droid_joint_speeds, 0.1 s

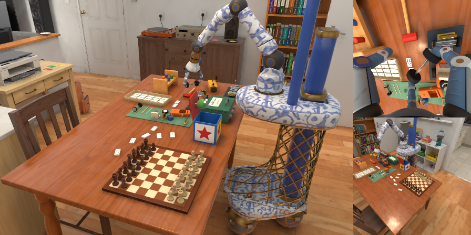R joints 14 35 4 107 -26 25 -124, 560 -132 148, 22 -20 -95, -69 66 -30, 96, tips 0 -54 146, 49 27 147, -50 27 147. Torso joints 557. Base. Camera 59 1514 760, 30 -84 -46, -94 -34 0

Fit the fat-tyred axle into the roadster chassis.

[0.43, -0.20, -0.11, 0.35, 0.13, -0.08, 0.03, 0.43, 0.000, 0.000, 0.000, -0.012, 0.000, -0.001, 0.000, 0.000, 0.000, 0.000, 0.000, 0.000, 0.00]
